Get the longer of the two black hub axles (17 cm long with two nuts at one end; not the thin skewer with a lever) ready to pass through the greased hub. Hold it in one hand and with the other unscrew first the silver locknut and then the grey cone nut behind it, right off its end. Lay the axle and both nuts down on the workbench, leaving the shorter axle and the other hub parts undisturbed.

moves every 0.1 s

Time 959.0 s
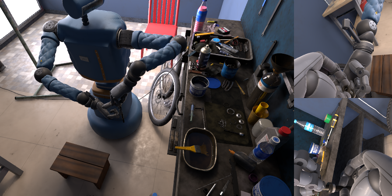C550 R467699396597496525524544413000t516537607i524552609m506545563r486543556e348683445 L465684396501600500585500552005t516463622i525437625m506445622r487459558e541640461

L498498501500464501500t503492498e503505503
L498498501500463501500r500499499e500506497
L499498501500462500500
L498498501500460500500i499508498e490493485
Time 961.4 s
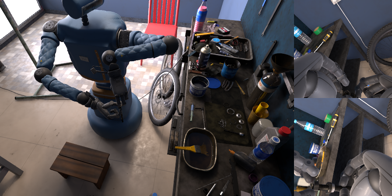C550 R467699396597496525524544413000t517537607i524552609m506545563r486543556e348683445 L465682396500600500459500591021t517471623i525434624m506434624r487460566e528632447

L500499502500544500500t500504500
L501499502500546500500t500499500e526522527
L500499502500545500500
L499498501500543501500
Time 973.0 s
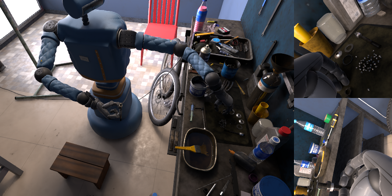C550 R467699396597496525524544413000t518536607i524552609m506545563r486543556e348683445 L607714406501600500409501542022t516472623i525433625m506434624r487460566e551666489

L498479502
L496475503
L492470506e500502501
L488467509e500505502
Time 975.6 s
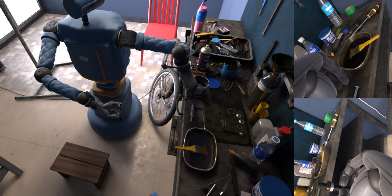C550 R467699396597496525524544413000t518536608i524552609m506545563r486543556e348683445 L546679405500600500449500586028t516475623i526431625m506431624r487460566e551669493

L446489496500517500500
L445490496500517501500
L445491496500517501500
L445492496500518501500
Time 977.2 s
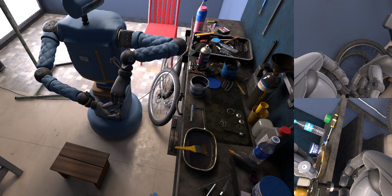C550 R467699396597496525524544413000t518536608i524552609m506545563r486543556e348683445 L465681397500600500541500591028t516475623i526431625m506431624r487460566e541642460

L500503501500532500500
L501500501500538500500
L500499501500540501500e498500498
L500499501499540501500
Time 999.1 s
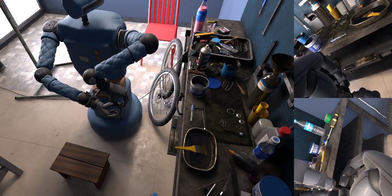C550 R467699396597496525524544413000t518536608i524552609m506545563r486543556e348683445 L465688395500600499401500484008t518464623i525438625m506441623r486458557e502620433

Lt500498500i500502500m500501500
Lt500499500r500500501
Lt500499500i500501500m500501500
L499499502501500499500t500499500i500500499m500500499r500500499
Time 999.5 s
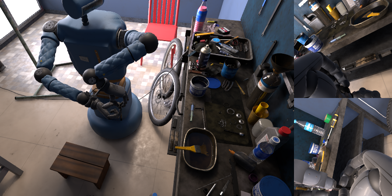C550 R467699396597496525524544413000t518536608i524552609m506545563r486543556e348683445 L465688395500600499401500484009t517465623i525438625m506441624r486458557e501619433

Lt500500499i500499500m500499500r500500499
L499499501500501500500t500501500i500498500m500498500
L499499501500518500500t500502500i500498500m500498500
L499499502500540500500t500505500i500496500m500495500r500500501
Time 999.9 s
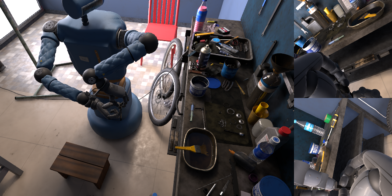C550 R467699396597496525524544413000t518536608i524552609m506545563r486543556e348683445 L465689395500600500400500496013t517466623i525436625m506439624r486458556e502619433

L499498502500552500500t500507500i500495499m500494500r500501505e527499515
L499498502500554500500i500496500
L499498502500554500500i500499500m500498501r500501505
L499499502500554500500i500501500r500501505e547524524
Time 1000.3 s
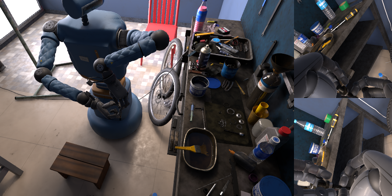C550 R467699396597496525524544413000t518536608i524552609m506545563r486543556e348683445 L465689396501600500421500562024t517472623i526431624m506433624r487459561e517621442

L499498502500553500500r500501505
L500498502500552500500i500501500
L500498502500548500500
L500499502500544500500r500500501
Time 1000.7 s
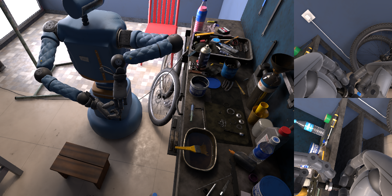C550 R467699396597496525524544413000t518536608i524552609m506545563r486543556e348683445 L465689396501600500490500599024t517473623i525433624m506433625r487460566e536635455

L500499502501542500500
L501499501500540500500e513515516
L501498501500538501500
L500498501500537500500
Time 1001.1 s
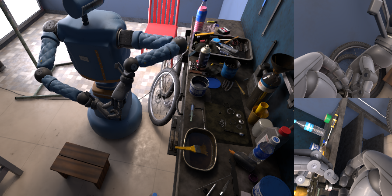C550 R467699396597496525524544413000t518536608i524552609m506545563r486543556e348683445 L465689396500600500556500583024t517473623i525433625m506433625r487460566e542642462

L500499501500537500500
L500499501500537500500e496507489
L500499501500539500500e493509483
Re500501500 L500499501500542500500e488511477
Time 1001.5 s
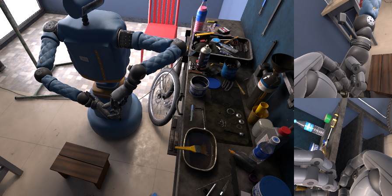C550 R467699396597496525524544413000t518536608i524552609m506545563r486543556e348683445 L465689396500600501592499539024t517473623i525433625m506433625r487460566e541646459

L500498501500545500500
L500499502500549500500
L499498502499553500500
L499498501499554500500
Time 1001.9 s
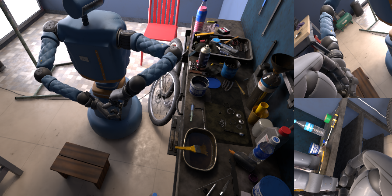C550 R467699396597496524524544413000t518536608i524552609m506545563r486543556e348683445 L466689396500600500594500467024t517473623i525433625m506433625r487460566e532647445

L499499500500554499500
Rt504515494 L500499500500554499500e459495466
L499499501500554499500
L499498501499552499500e464489478
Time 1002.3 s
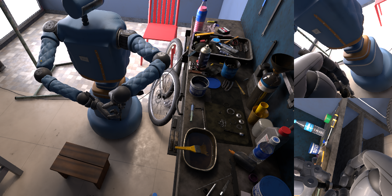C550 R467699396597496525524544413000t517536608i524552609m506545563r486543556e348683445 L466689396499600501540501408024t517473623i525433625m506433625r487460566e516646432

L499499500499549499500e468477486
L500498500499549499500e468463491
L499498501499552499500e470463496
L499497501500540499500e479478498
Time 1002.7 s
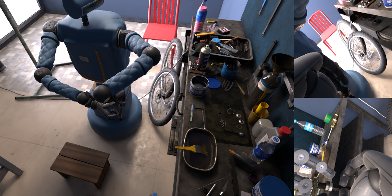C550 R467699396597496525524544413000t517536608i524552609m506545563r486543556e348683445 L465689395500600500464500407024t517473623i525433625m506433625r487460566e503632428

hold
L500500501500503500500
L500499501
Lm500501500
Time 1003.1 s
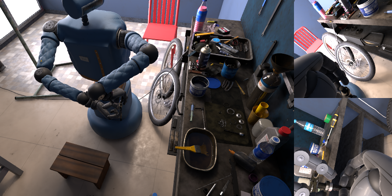C550 R467699396597496525524544413000t517536608i524552609m506545563r486543556e348683445 L466689395501600500450501413024t517473623i525433625m506433625r487460567e502631428

Lt500496500i500505500m500505500
L499498502499500501500
Li500505500m500505500
Lt500496500i500504500m500503500
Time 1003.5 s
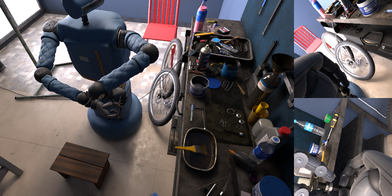C550 R467699396597496525524544413000t517536608i524552609m506545563r486543556e348683445 L466689396500600500450499413015t517469623i525438625m506439625r487460567e502630428

L500499501500486500500t500501500i500501500m500501500e499501499
L500499501500464500500t500494498i500504499m500504498r500500499
L500498502500450500500t501486496i499507498m500507497r500500497e514505506
L500499503500446500500t502482494i499510497m500509496
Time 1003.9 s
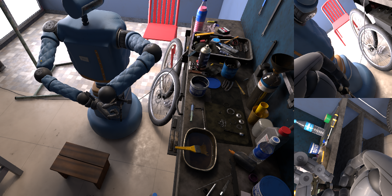C550 R467699396597496525524544413000t517536608i524552609m506545563r486543556e348683445 L466689396500600499505499400009t517466623i525440624m506442623r487460565e506631430

L500498502500446500500t502484495r500500497
L500498503500446501500t502486496m500506498r500500497
L499498503500446501500t501488496i499508497m500505498e538515522
L499497503500446500500t501489497i499506498m500504499r500500497
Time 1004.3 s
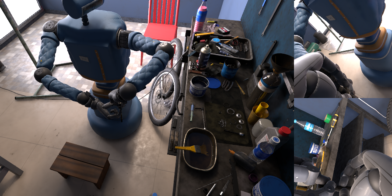C550 R467699396597496525524544413000t516536607i524552609m506545563r486543556e348683445 L466689396500600500577500436008t517466623i525440624m506443623r487460561e522636439

L500498502500446500500t501491498i500505499m500503499r500500497
L499498502500446500500t501493498i500504499m500502499
L499498502500449501500t501494498i500503499m500502499r500499497e527506533
L498498502499455501500t501496499m500501500
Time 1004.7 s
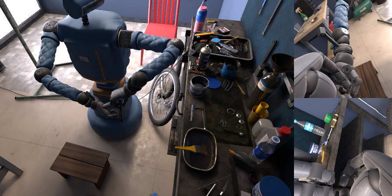C550 R467699396597496525524544413000t516536607i524552609m506545563r486543556e348683445 L466689396500600500599500510009t516467623i525440625m506442624r487459558e536640454

L498498502499459500500t501498499i500502499r500498499
L498498502500461500500r500499501
L498498502500464500500t501497499m500501499
L499498502500465500500t501494499
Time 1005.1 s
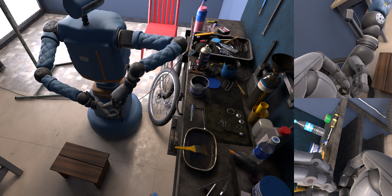C550 R467699396597496525524544413000t516536607i524552609m506545563r486543556e348683445 L465689396500600499578500563011t517468623i525440624m506442624r487458558e542642462

L499498502500464500500t502492498i500503499m500502499e502504501
L498498501500463500500t502491498i500504499m500503499r500500499e499505494
L499499501500462501500
L499499501501460501500t501492498m500504499r500499498
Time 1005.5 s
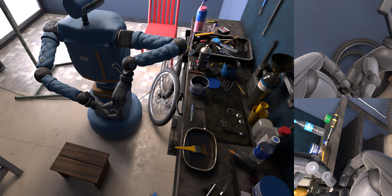C550 R467699396597496525524544413000t516536607i524552609m506545563r486543556e348683445 L465689396499600500531501595009t517466623i525440624m506442624r487458558e542643461

L498498501501457500500t501493499
L498498500500454499500t500494499m500503499
L498498500500451499500t500495499i500504499m500502499
L499498500501449500500t500497499i500502500m500501500r500501501e459474464
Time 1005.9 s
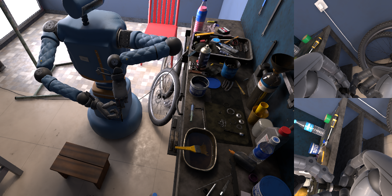C550 R466699396597496524524544413000t516536607i524552609m506545563r486543556e348683445 L465688396499600499471500596009t517467624i525440624m506442624r486457556e532635449

L499499501501447500500t501498499i500501500r500501502
L499499501500445499500t501499500m500500499r500502503e454483467
L499499501501445499500m500500499r500501504e454481474
L500498501501445499500t500499500i500501500r500501504e457478482
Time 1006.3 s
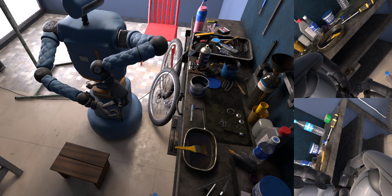C550 R467699396597496525524544413000t517536607i524552609m506545563r486543556e348683445 L465689396499600499406499535011t517468624i525440625m506441624r487459560e513625436

L500498501501445499500r500501504e461481487
L499498501501456500500t500499499e468486491
L499498501500478500500r500500502
L499497501500494500500i500500499
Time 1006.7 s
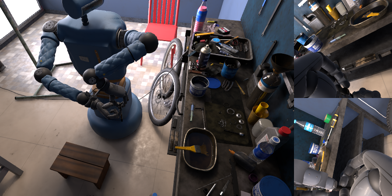C550 R467699396597496525524544413000t517536607i524552609m506545563r486543556e348683445 L465688395500600499401500484011t517468623i525440625m506441624r487459564e502619433

L500498502t501498500i500501499m500501500r500500501
Lt501496499i500502499r500500499
Lt500498500i500501500r500500499
Lt499500500m500500499r500500499
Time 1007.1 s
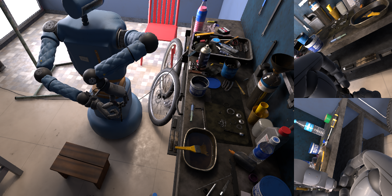C550 R467699396597496525524544413000t517536607i524552609m506545563r486543556e348683445 L465688396500600500401500484011t517468623i525439625m506441624r487459563e501619433

Rt507515494 L499498501500500499500t500502500i500499500m500499500r500500501
Lt500502500i500498500m500498500r500500501
L499499501500510500500t500503500i500497500m500497500
L499499502500532500500t500504500i500497500m500497500e512496508
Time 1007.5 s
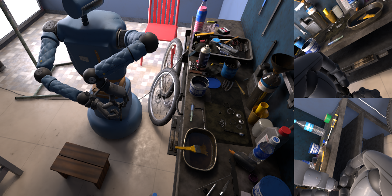C550 R467699396597496525524544413000t517536608i524552609m506545563r486543556e348683445 L465688395500600500400500490015t517470623i525437625m506439624r487459564e502619433

L499498502500549500500i500496500m500496500
L499498502500554500500
L499499502500554500500e537508520
L499499502500554500500m500499500e544521522
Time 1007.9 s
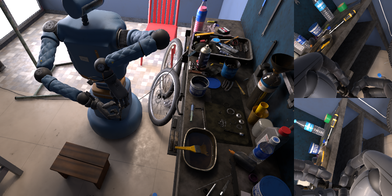C550 R467699396597496525524544413000t518536608i524552609m506545563r486543556e348683445 L465689396500600500430500571022t517473623i525433625m506435624r487459564e515620441

L499498503500553500500
L500499503500552500500
L499498502500550500500
L500498502500546500500
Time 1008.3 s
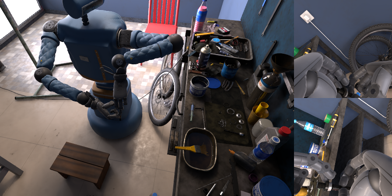C550 R467699396597496525524544413000t518536608i524552609m506545563r486543556e348683445 L465688396500600500500500600022t517473623i525433625m506435624r487459564e535633454

L500498502500543500500e521522523
L500499501500540500500i500499500m500499500r500500501
L500498501500538500500r500500502
L500499501500538500500t500501500
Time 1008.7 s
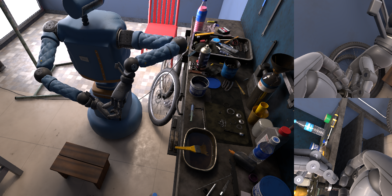C550 R467699396597496525524544413000t518536608i524552609m506545563r486543556e348683445 L465688396500600501557499582023t517473623i525433625m506434624r487459565e542642462

L500498501499538500500m500499500
L500498501499537500500r500500501e497507491
L500498501500538500500e495510485
L500500502500541500500
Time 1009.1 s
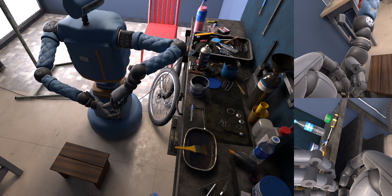C550 R467699396597496525524544413000t518536608i524552609m506545563r486543556e348682445 L466688396500600500593500537024t517473623i525432625m506433624r487459566e541646460

L500499501500544500500
L500498501500547500500
L499499501500551499500
L499499501499554500500
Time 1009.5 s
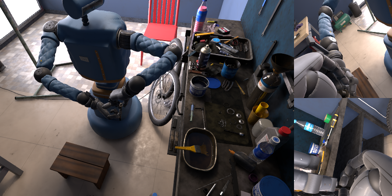C550 R467699396597496524524544413000t518536608i524552609m506545563r486543556e348682445 L466689396500600500594500465024t517473623i525432625m506433624r487459566e533645447

L499498501500555500500e463496464
L500498501500554499500
L499499501499554499500e460497469
L499500500499554499500e462494475
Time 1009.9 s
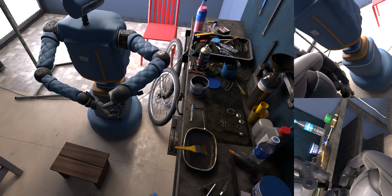C550 R467699396597496525524544413000t518536608i524552609m506545563r486543556e348683445 L466689396499600500537500407024t517473623i525432625m506433624r487459566e517644433

L499499500499554499500e464485481
L499497501499555499500e466471488
Rt504515494i499481482 L499497501499555499500e468465494
L500498501500542499500e478474499
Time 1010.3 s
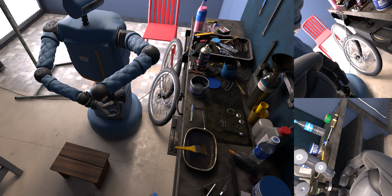C550 R466699396597496525524544413000t518536608i524552609m506545563r486543556e348683445 L465688396500600500458500409024t517473623i525432625m506433624r487459566e504633428

L500498501500519499500
L500499501500504500500
L500499501500500500500
hold
Lt500496500i499506500m500505500
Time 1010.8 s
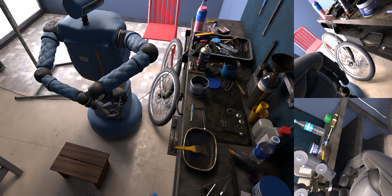C550 R467699396597496525524544413000t517536608i524552609m506545563r486543556e348683445 L466689395500600500450500413024t517473623i525432625m506433624r487459566e502630428

hold
Lt500496500
Lt500496500i500504500m500504500
L499498502499487500500
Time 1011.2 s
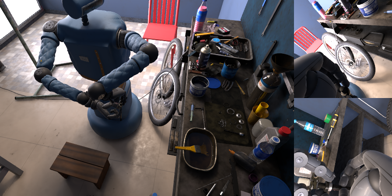C550 R467699396597496525524544413000t517536608i524552609m506545563r486543556e348682445 L466689395500600500450500413015t517469623i525438625m506438624r487459566e502630428

L499498502499465500500i500503499m500501499e506504501
L500499502500451500500t501493498i500505498m500503498r500500498
L500499502500447500500t501490497i500506498m500504498r500500497e520505509
L500498502500446500500
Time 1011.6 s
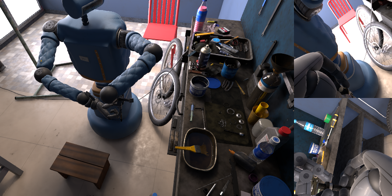C550 R467699396597496525524544413000t517536608i524552609m506545563r486543556e348683445 L466689396501600500513500401009t517467623i525441624m506441623r487459565e509631431

L499497502500446500500t501490497i500505498r500500497
L499498503500446501500i500506498r500500497e540518522
L500499503499446500500i499507498m500504499
L500499502500446500500i500506499r500500497
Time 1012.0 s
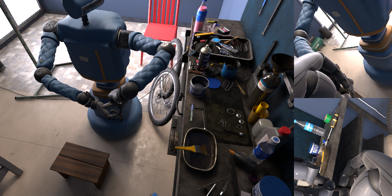C550 R467699396597496525524544413000t517536607i524552609m506545563r486543556e348683445 L466689396500600500576500435008t516466623i525441624m506442623r487459562e526637442

L499498502500446500500
L499498502500449500500t502492498m500503499r500499497e527504533
L498498502499454501500t502494498i500504498m500502499
L498498502499458501500t501496499i500503499m500501500r500499498
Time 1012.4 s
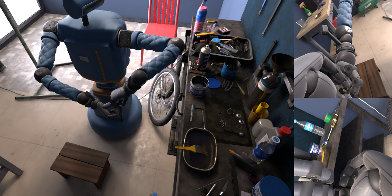C550 R467699396597496525524544413000t517536607i524552609m506545563r486543556e348683445 L466688396501600499599499517008t517466623i525441625m506442623r487458558e538640456

L498499502500461500500t501497499m500500499r500499499
L498499502501464500500t501496499
L498498502500465500500m500501500
L499498501500464500500t501494499m500501500e502507500
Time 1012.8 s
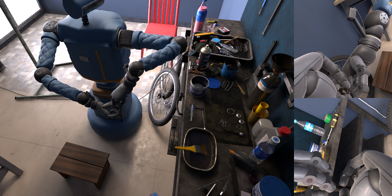C550 R467699396597496525524544413000t516536607i524552609m506545563r486543556e348683445 L465688396501600500574500567010t517467623i525441625m506442623r486458557e542641462

L499498501500463500500t501493499m500502500
L499499501500462500500i500504499m500503499e495498490
L498498501500460500500t501495499
L498499501500458500500t501497499i500503499m500502499
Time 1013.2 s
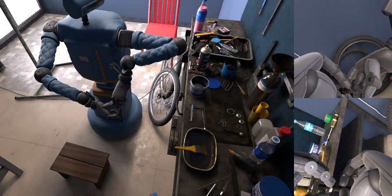C550 R467699396597496525524544413000t516536607i524552609m506545563r486543556e348683445 L465688396500600500525500597009t517466623i525441625m506442624r486458557e540641459

L499499500500455500500t501498499r500500501
L499499500500451500500t500499500i500502500m500501500r500501502e468474467
L499499500500448500500t500499500i500501500m500499500r500501504
L499499501500447499500m500500501e455476465
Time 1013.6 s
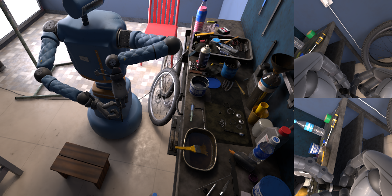C550 R467699396597496525524544413000t516536607i524552609m506545563r486543556e348683445 L465688396499600500454500589010t517468624i525441625m506441624r487458559e528631446

L499499501500446499500r500501503
L499498501501445499500t501499500r500501502e454481474
L500499501501445500500r500501502e455479481
L500498501500445500500r500500502e459484485
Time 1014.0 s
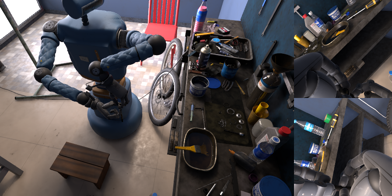C550 R467699396597496525524544413000t516536607i524552609m506545563r486543556e348683445 L465688396500600500407500537011t517468624i525441625m506441625r487459562e509623435

L499498501500454499500m500500499e470491489
Rt507515494 L499498501500475499500t500499500r500500502
L500499501500493500500
hold
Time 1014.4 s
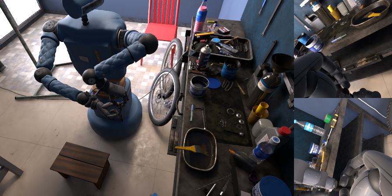C550 R467699396597496525524544413000t517536607i524552609m506545563r486543556e348683445 L465688395500600500401500484011t517468624i525441625m506440624r487460565e502620432

hold
Li500501500
Lt500500499i500501500
Lt500501500i500499500m500499500
L499498502500504501500t500502500i500498500m500498500
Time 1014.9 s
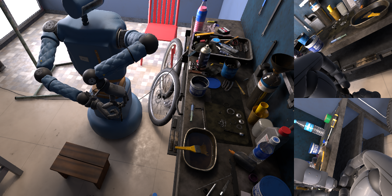C550 R467699396597496525524544413000t517536608i524552609m506545563r486543556e348683445 L465688395500600500401500484012t517468624i525440625m506440624r487460565e502620432

L499498502500523501500t500503500i500497500m500497500e506497505
L499498502500543500500t500503500i500497500m500497500
L499498502500552500500t500505500i501493499m500494500
L499498502500554500500t500503500m500496500r500500501e534505519
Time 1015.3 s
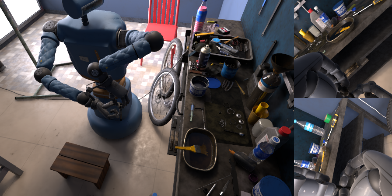C550 R467699396597496525524544413000t518536608i524552609m506545563r486543556e348683445 L465688396500600500408499538020t517472624i525436625m506436624r487460565e510620437

L499499502500554500500i500496499m500497500
L498498502500554500500i500499500r500500501e547527524
L499498502499553500500i500501500r500500501
L500499502499551500500
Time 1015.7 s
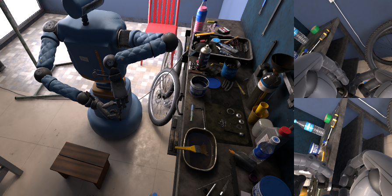C550 R467699396597496525524544413000t518536608i524552609m506545563r486543556e348683445 L465688396500600500465500594025t517474624i525432624m506433624r487460566e529629449

L500498502500548500500
L500498502500544500500e524524525
L500499502500541500500
L500499501500539500500
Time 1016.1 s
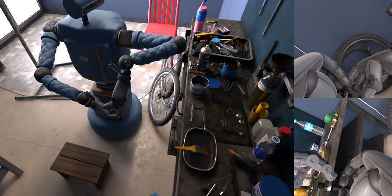C550 R467699396597496525524544413000t518536608i524552609m506545563r486543556e348683445 L465688396500600500533500594025t517474624i525433624m506433624r487460567e541640460

L501499501500538500500
L501498501500537500500
L500498501500537500500
L500499501500538500500e496506488
